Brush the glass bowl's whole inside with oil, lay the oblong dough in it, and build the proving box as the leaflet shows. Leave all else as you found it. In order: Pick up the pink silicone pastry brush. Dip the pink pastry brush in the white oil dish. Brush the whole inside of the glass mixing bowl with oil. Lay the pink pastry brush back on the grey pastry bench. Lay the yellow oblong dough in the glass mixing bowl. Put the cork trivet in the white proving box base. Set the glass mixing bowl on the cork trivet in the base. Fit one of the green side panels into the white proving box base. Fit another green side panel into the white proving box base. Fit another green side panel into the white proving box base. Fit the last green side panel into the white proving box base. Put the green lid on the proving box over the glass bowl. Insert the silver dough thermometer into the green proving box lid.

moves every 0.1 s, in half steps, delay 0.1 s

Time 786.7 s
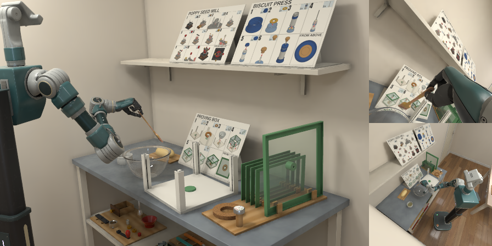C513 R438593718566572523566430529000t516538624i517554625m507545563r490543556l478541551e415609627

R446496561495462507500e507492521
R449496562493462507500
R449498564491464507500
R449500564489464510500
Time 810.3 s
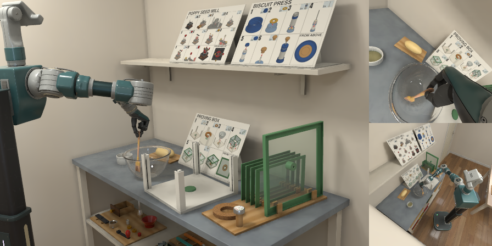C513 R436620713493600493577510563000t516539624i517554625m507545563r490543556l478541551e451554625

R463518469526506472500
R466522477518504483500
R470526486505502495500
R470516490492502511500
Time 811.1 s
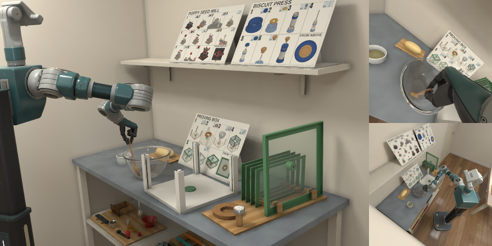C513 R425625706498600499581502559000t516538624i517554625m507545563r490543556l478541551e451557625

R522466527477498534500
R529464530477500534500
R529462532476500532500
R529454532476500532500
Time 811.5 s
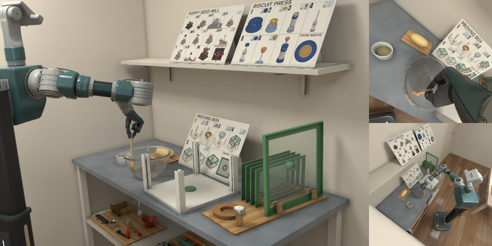C513 R428619711474595482576531557000t516538624i517554625m507545563r490543556l478541551e451554628

R529446530476500532500e497482545
R539452533482502527500
R550470537487506518500
R551502531498510502500
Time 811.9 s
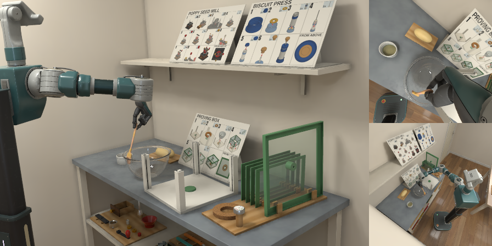C513 R435609717454583469567555550000t516538624i517554625m507545563r490543556l478541551e450551637

R541526520508514487500
R514534498516514473500
R487532482519512467500
R474528474521510464500
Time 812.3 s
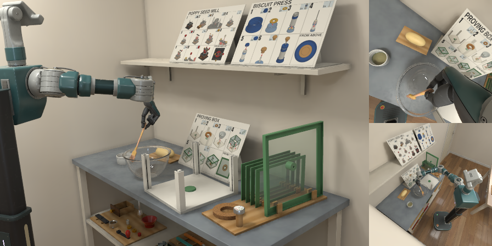C513 R444613722457587475574550545000t516538624i517554625m507545563r490543556l478541551e450552639

R472526476519508465500
R478522477519506465500
R485518478519506465500
R486516476517504465500
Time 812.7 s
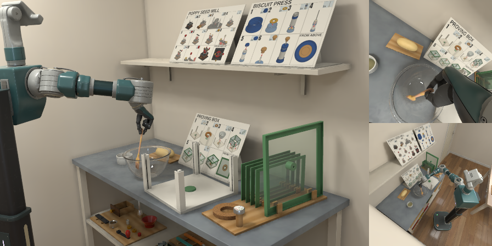C513 R440618718479597490586523546000t516538624i517554625m507545563r490543556l478541551e451553632

R486516474517504463500
R488516475517504463500
R489514477519504463500t500511496
R489516477517504465500e496518503
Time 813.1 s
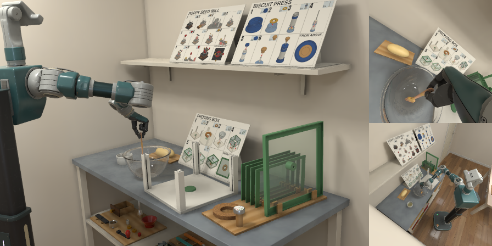C513 R439622713505600503590494544000t516538624i517554625m507545563r490543556l478541551e451556629

R487518478515504467500
R481526483512502474500
R468536487508502483500
R451536485
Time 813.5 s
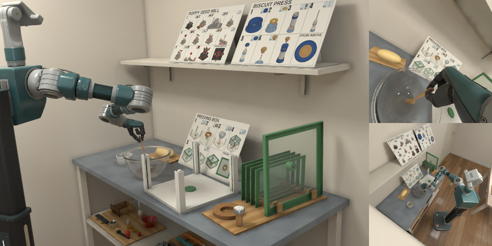C513 R438626710528595513586470540000t515539623i517554625m507545563r490543556l478541551e449561630

R433530484500500500500
R423520485496500511500
R424504493491500520500e492510526
R452486505486500528500
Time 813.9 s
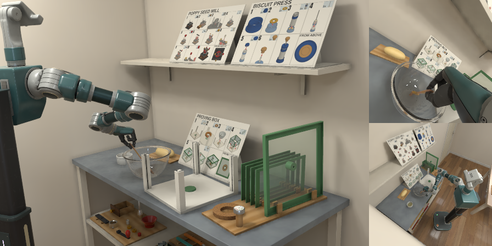C513 R426632707528595514586469540000t515538624i517554625m507545563r490543556l478541551e446569636

R484474517483500535500
R511466523484500539500
R522464523484500539500
R528462524483500537500
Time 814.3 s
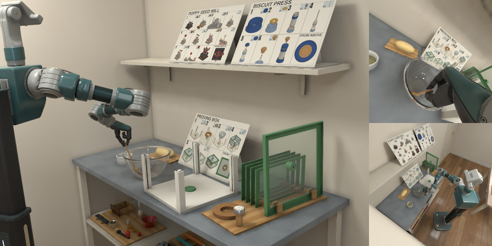C513 R420628709506600503591494541000t515538624i517554625m507545563r490543556l478541551e447564637

R528462526483498537500
R530462528483498537500t503512496
R532464525483500537500
R536462525483500537500
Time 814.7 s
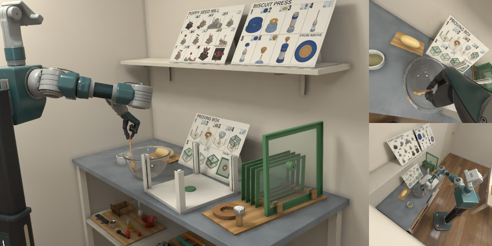C513 R425621714479597491588523541000t515538624i517554625m507545563r490543556l478541551e449558634

R536460525483500537500
R534448525485500537500
R534442523485500535500
R548456523490500526500
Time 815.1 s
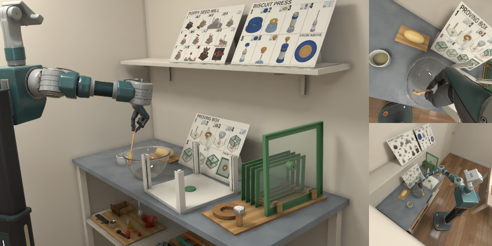C513 R432612719454587481579550536000t515538624i517554625m507545563r490543556l478541551e450555638

R562480523494500515500
R555498518e496492525
R538502512
R517500506
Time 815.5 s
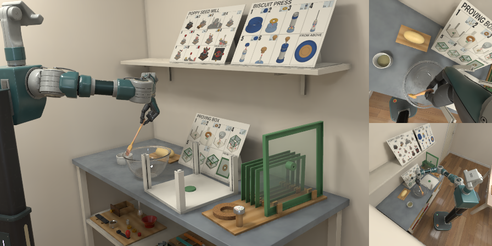C513 R444607724443579476571562533000t515538624i517554625m507545563r490543556l478541551e449553644

hold
hold
hold
R498500498
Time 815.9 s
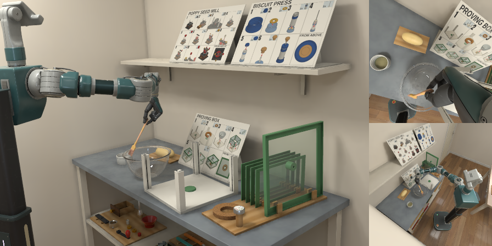C513 R446607725443579476571561534000t515538624i517554625m507545563r490543556l478541551e448552645

hold
hold
hold
hold
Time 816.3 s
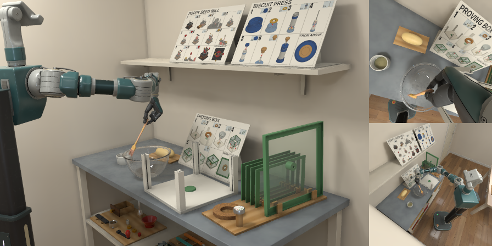C513 R446607725443579476572561533000t515538624i517554625m507545563r490543556l478541551e448552644

hold
hold
hold
hold
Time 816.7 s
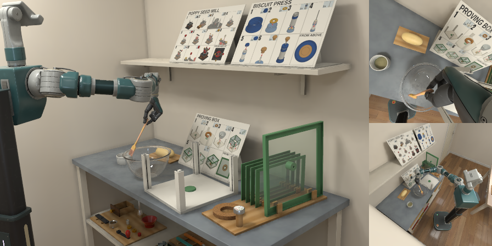C513 R446607725443579476572561533000t515538624i517554625m507545563r490543556l478541551e448552644

hold
hold
hold
hold
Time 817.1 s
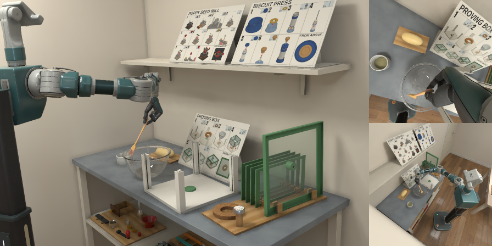C513 R446607725443579476572561533000t515538624i517554625m507545563r490543556l478541551e448552644

hold
hold
hold
R498482498
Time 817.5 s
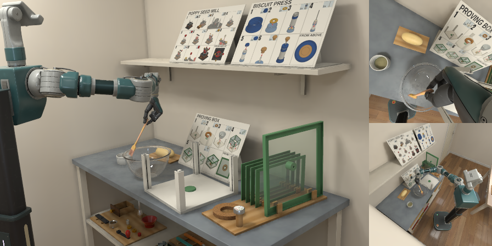C513 R446607725443579476572561533000t515538624i517554625m507545563r490543556l478541551e448552644

R496466499
R488448502504494497500
R481442507510488497500
R472454514517482493500
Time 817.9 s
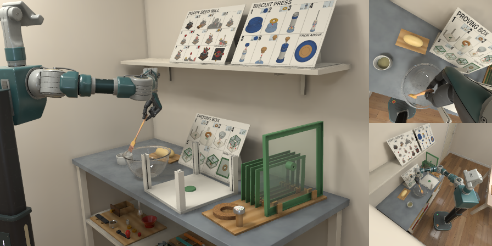C513 R445600726445580476571560537000t515538624i517554625m507545563r490543556l478541551e449551644

R464472518523476492500
R459482520525472492500
R459484520525472490500
R459488522527472490500
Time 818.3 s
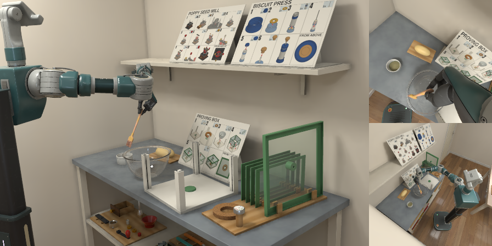C513 R439594730453586481566549557000t515538624i517554625m507545563r490543556l478541551e449549642

R459488522527472490500
R459490520527472490500
R459490520527474490500
R461494520527474490500
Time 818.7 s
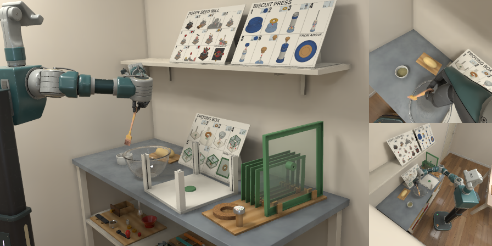C513 R431592735463592489556531577000t515538624i517554625m507545563r490543556l478541551e450550640

R461494520526474488500
R461496520526474488500e501504492
R459498520526476488500e501504492
R461500520528476488500
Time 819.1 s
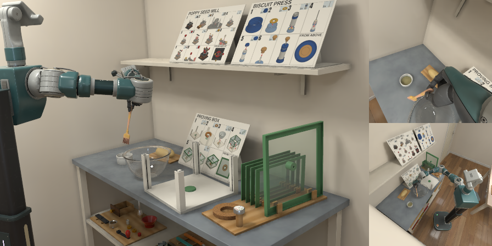C513 R424592740473596500541511590000t515538624i517554625m507545563r490543556l478541551e450552638

R461504520526474488500
R463506520526474486500
R465510520526474484500
R464514518526474484500
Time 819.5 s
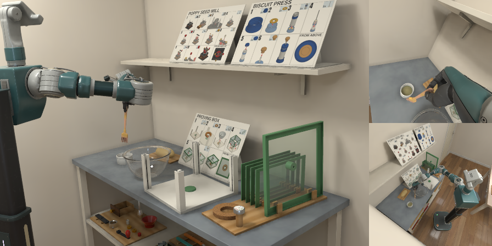C513 R418593745481597515524490597000t515538624i517554625m507545563r490543556l478541551e450554637

R466516517526476484500
R466520515526476484500
R468524515526476482500
R470528515524476482500
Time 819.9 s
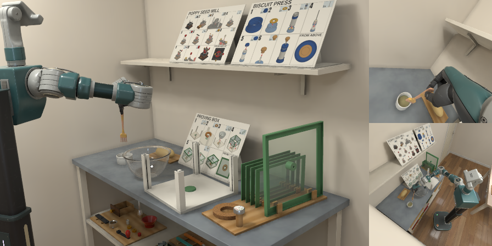C513 R411597750489595529504471596000t515538624i517554625m507545563r490543556l478541551e449558637

R472532514524476482500
R477548511518482487500
R485564506511490492500
R492558501
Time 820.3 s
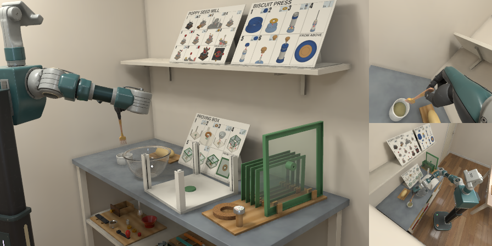C513 R407605753494591541486459590000t516538624i517554625m507545563r490543556l478541551e447564637

R496542499502498500500
R496520499
hold
hold
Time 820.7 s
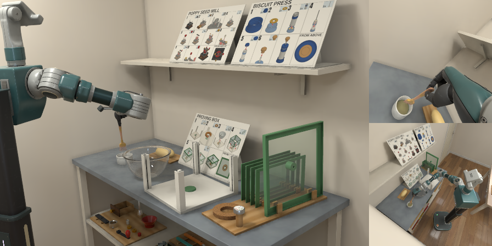C513 R407613753494591542485458589000t516539624i517554625m507545563r490543556l478541551e446569637

R490506503
R483518509
R483534509
R490544503e491520505
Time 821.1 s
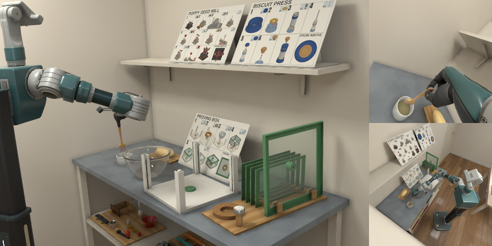C513 R405615755494591542485458589000t516539624i517554625m507545563r490543556l478541551e445571638

R498548498e490520501
R497546496e490522500
R496540499e490522500
R496530499e492516501
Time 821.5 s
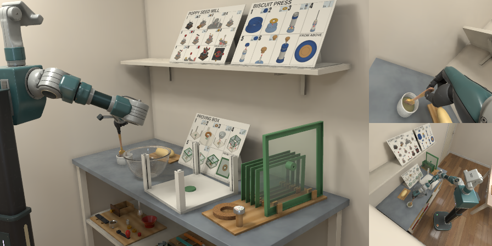C513 R405625755494591542485458589000t516539624i517554625m507545563r490543556l478541551e443575639

R498516498
R498506498
hold
hold
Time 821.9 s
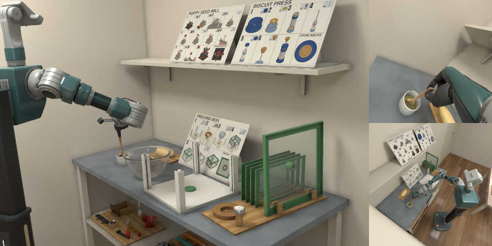C513 R405629755494591542485458589000t516539624i517554625m507545563r490543556l478541551e441578639

hold
hold
R496498501
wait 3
R496480499
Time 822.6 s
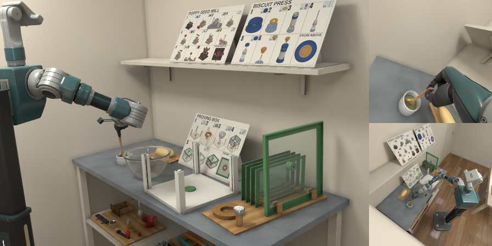C513 R405629755494591542485458589000t516539624i517554625m507545563r490543556l478541551e441578639

R496462499
R498446498
R497438496
R497426496
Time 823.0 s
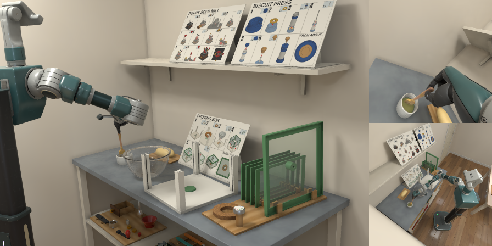C513 R404622755494591542485458589000t516539624i517554625m507545563r490543556l478541551e443575639

R496420499500502498500
R493426505503512491500
R489438510508522485500
R488456512509530480500
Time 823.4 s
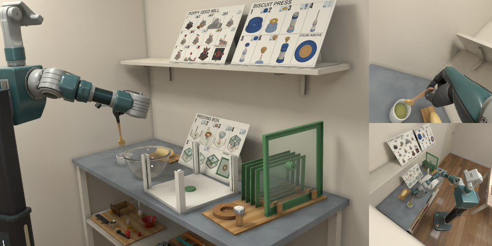C513 R405607756497590543487457589000t516539624i517554625m507545563r490543556l478541551e445569639

R490470516511534478500e477532534
R490476516511534478500
R490476516511534478500t502510497i502488496
R490474516511534478500
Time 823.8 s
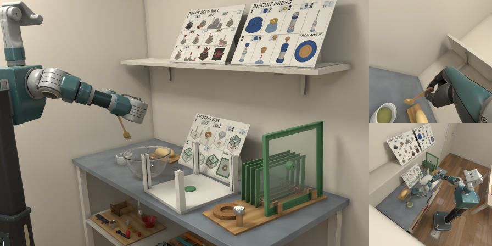C513 R404599759520586547500452588000t516539624i517554625m507545563r490543556l478541551e441575646

R488470514509534478500
R486452504499534482500
R483432492488532490500
R481416479478526499500
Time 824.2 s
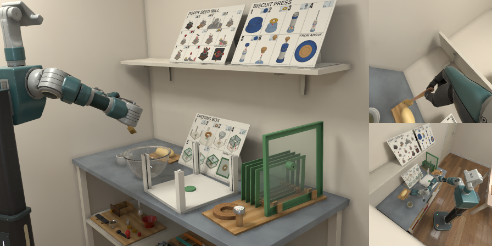C513 R403592761543580543514447584000t516538624i517554625m507545563r490543556l478541551e433580658

R483412466469518507500e484450565
R492416459464510514500e497444547
R506430457463504520500
R528454457465496523500
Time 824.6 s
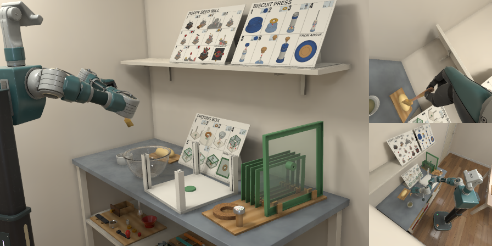C513 R401576755544587521528464589000t516538624i517554625m507545563r490543556l478541551e429572670

R548478456469488525500
R570504457476482526500
R583522461480476527500
R592534464484474527500
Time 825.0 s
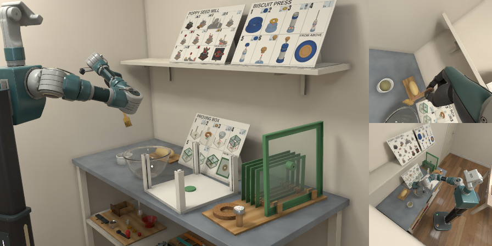C513 R410571746527596503525490596000t516538624i517554625m507545563r490543556l478541551e435568665

R594540464486474526500
R596544465486474526500
R594546466486474526500
R582558469487478524500
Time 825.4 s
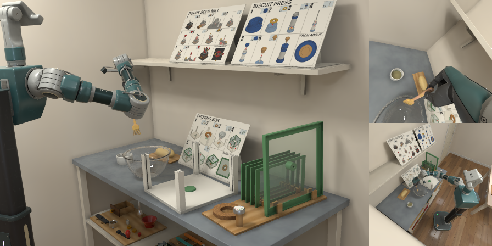C513 R429579738508600495507504600000t516538624i517554625m507545563r490543556l478541551e443569647

R567572476491482520500
R540584484494490511500
R515590490497496505500
R497590494
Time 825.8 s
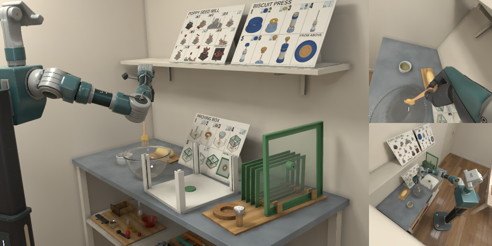C513 R443594732494599488493512599000t516538624i517554625m507545563r490543556l478541551e444571638

R495584497
R496564499
R498544498
R498520498
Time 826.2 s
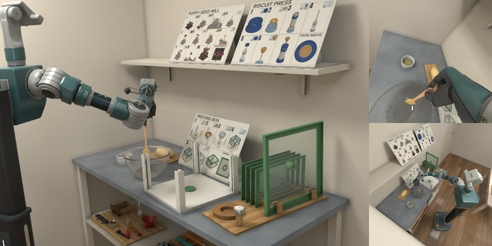C513 R443611732494599487493512599000t516538624i517554625m507545563r490543556l478541551e442577635

hold
R496498499
hold
R498500498
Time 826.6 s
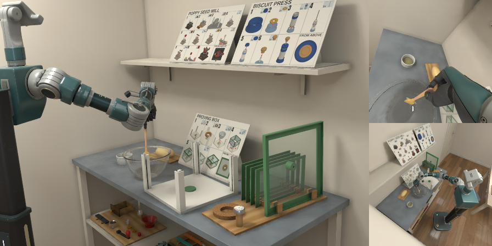C513 R443614732494599487493512599000t516538624i517554625m507545563r490543556l478541551e442578634

R498514500
R496532501502498498500e497504496
R496550499506498499500
R496558503514500500500
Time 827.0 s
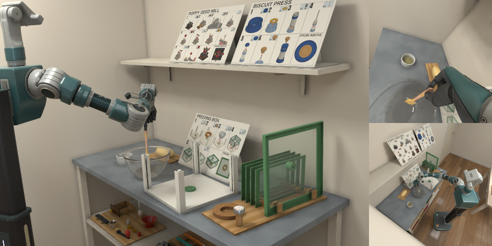C513 R443617732495599488492512599000t516538624i517554625m507545563r490543556l478541551e442579634

R495544521526500500500
R494520539535500501500
R494496527539500502500
R494484501541500504500
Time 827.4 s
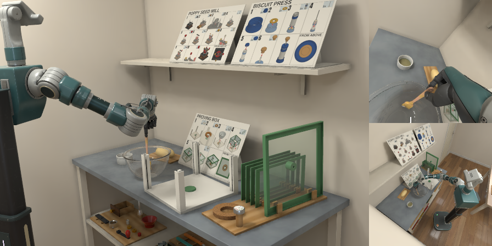C513 R443626737494600504492496600000t516538624i517554626m507545563r490543556l478541551e439584630

R500470474543500502500
R500466462541500502500
R499466456541500504500
R499468456541500504500
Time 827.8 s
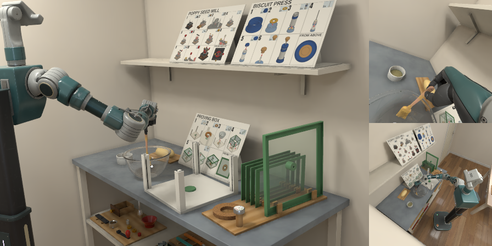C513 R443621735493595532492468594000t516539624i517554626m507545563r490543556l478541551e439585616

R499462456541500504500
R499454456539500502500
R501448451537500503500
R500452447531496503500
